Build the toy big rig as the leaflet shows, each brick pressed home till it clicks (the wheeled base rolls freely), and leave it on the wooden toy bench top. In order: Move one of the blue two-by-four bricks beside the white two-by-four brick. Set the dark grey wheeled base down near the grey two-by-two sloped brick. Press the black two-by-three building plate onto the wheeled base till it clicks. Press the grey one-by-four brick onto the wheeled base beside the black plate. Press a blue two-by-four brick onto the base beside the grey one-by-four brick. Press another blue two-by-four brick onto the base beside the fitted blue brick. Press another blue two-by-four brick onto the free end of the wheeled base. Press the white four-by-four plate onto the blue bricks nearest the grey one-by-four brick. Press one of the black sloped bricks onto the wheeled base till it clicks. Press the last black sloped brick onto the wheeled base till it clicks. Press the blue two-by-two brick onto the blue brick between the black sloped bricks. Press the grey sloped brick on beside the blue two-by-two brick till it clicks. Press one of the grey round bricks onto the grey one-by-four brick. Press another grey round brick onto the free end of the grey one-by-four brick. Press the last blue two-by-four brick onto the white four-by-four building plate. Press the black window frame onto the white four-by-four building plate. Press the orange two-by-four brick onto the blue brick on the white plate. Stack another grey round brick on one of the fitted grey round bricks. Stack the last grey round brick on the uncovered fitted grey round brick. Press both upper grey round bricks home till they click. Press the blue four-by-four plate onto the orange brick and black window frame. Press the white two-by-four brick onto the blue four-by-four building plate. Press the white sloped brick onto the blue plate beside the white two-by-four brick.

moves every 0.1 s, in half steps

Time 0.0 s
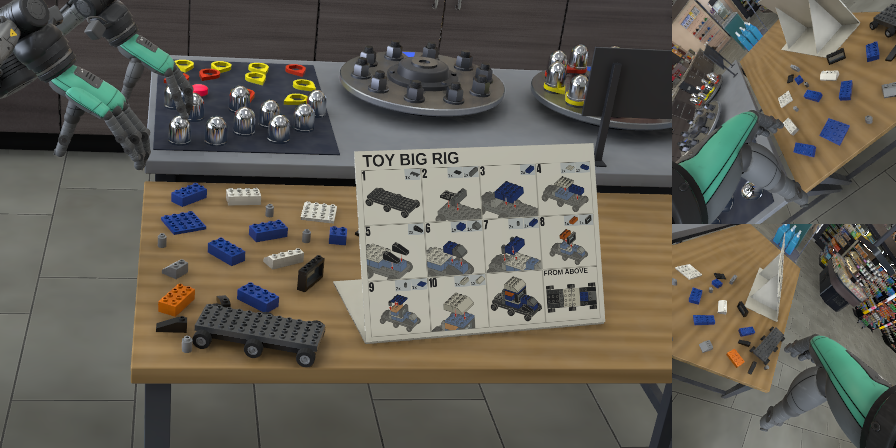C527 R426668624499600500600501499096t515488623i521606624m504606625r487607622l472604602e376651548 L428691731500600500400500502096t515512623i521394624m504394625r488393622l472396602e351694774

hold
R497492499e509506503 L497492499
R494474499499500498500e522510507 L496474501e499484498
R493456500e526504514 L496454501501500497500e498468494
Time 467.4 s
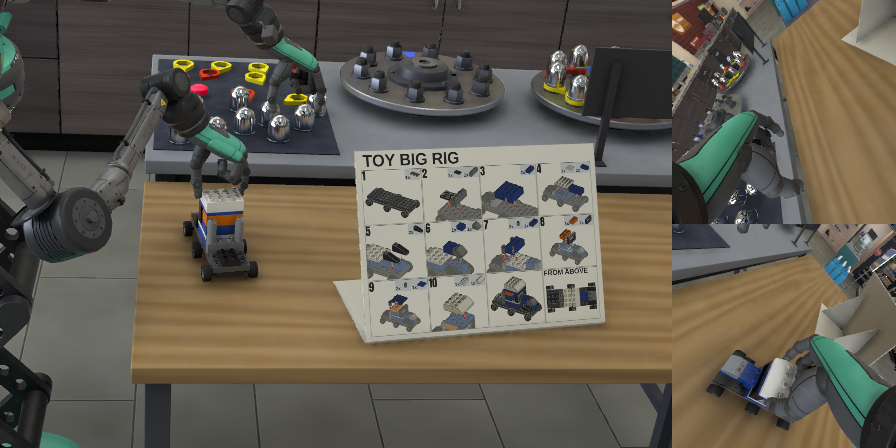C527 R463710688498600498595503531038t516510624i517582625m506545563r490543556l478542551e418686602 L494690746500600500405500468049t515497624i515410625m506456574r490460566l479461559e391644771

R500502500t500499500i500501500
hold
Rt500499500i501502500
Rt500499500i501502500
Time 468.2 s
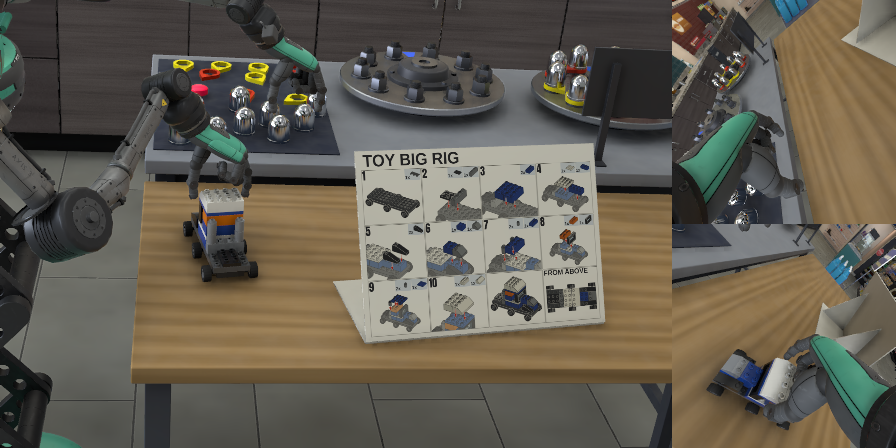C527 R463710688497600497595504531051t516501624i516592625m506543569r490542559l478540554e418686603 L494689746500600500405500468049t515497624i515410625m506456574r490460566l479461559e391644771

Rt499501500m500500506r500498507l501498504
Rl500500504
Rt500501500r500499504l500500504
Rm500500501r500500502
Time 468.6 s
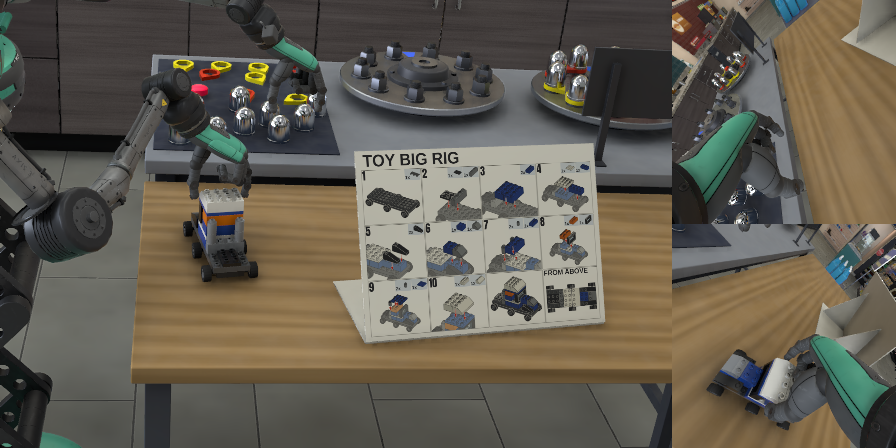C527 R463710688497600498595504531049t515503624i515590625m506544574r490540565l478539559e418686603 L494690746500600500405500468049t515497624i515410625m506456574r490460566l479461559e391644771

hold
hold
R499490498
R499478498
R500462500
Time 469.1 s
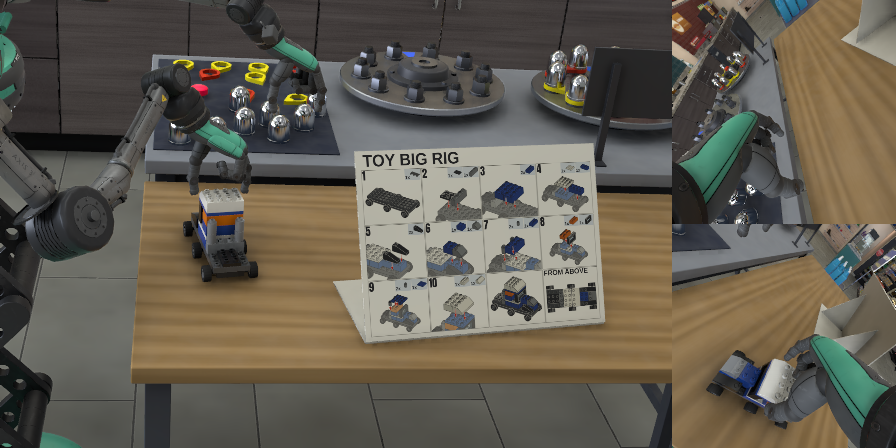C527 R463707687497600498595504531049t515503624i515590625m506543574r490540566l478539559e419686603 L494690746500600500405500468049t515497624i515410625m506456574r490460566l479461559e391644771

R500448500t500498500i500502500e518484509
R498434501502500499500t500493500i500508500e522480512
R498426501501500497500t500489500i500511499e532470508
R498422501501500497500e545456503
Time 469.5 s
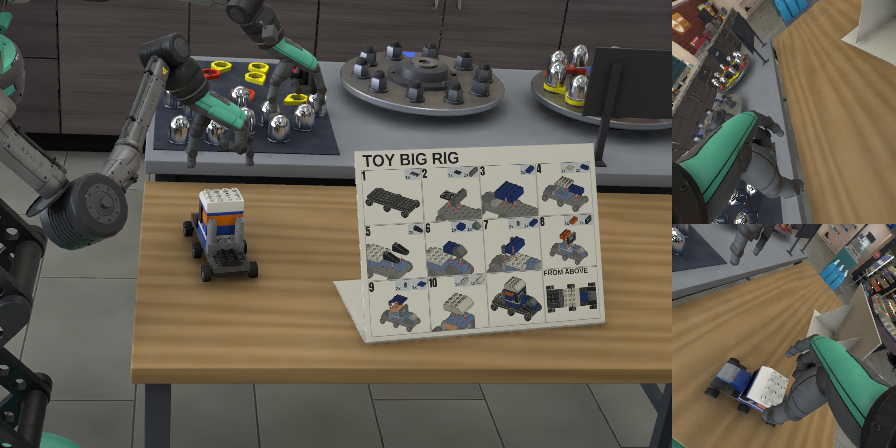C527 R463694688499600498595502531062t515494624i515599625m506543574r490540566l478539559e423682605 L494689746500600500405500468049t515497624i515410625m506456574r490460566l479461559e391644771

R500422500502500496500i500504500e553446496
R499432498i500502500e547448495
R499442498502500499500e537454497
R499456498e526464499
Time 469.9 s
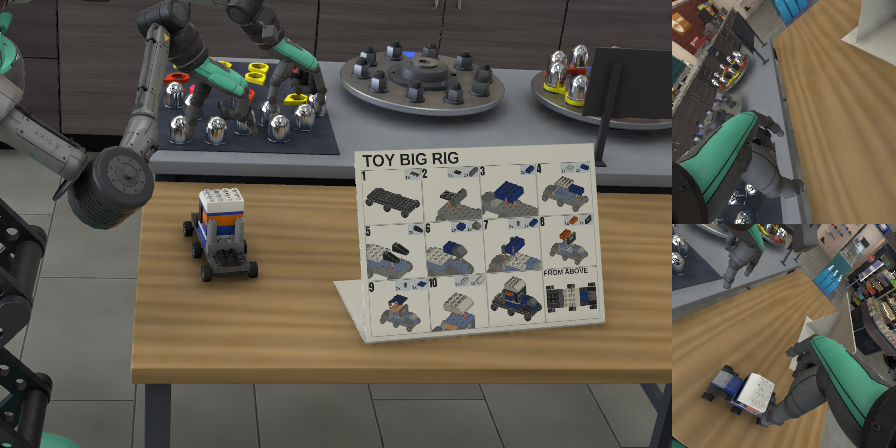C527 R463680688500600500595500531065t515492624i515600626m506543574r490540566l478539559e433671604 L494690746500600500405500469049t515497624i515410625m506456574r490460566l479461559e391644771

R498470501e518474498
R498486501e509486499
R500496500
hold
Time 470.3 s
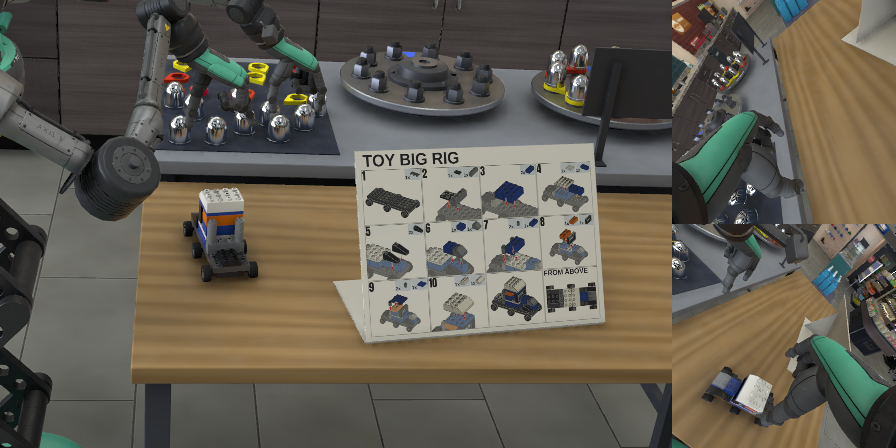C527 R463678688500600499595500531065t515492624i515599626m506543574r490540566l478539559e435667604 L494690746500600500405500468049t515497624i515410625m506456574r490460566l479461559e391644771

hold
hold
hold
hold
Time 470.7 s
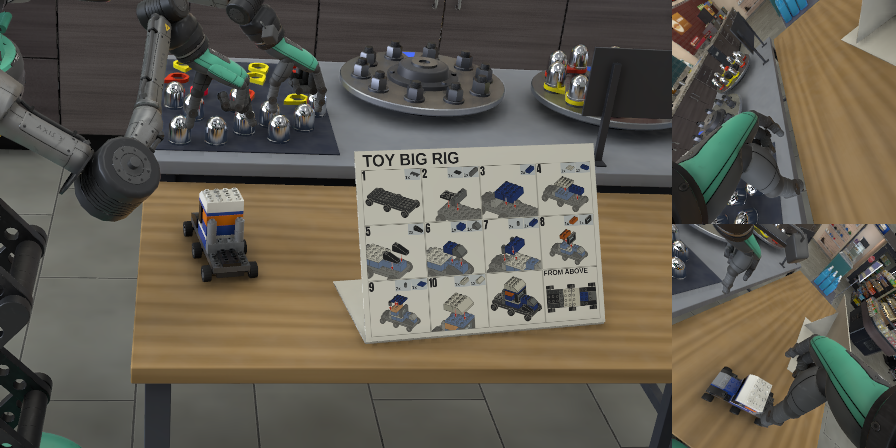C527 R463678688500600499595500531065t515492624i515599626m506543574r490540566l478539559e435668604 L494690746500600500405500468049t515497624i515410625m506456574r490460566l479461559e391644771

hold
hold
hold
hold
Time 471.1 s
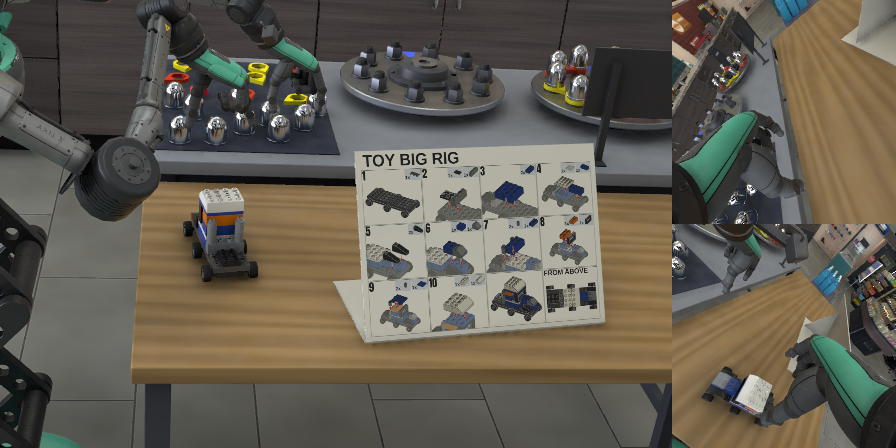C527 R463678688500600499595500531065t515492624i515599626m506543574r490540566l478539559e435668604 L494690746500600500405500468049t515497624i515410625m506456574r490460566l479461559e391644771

done
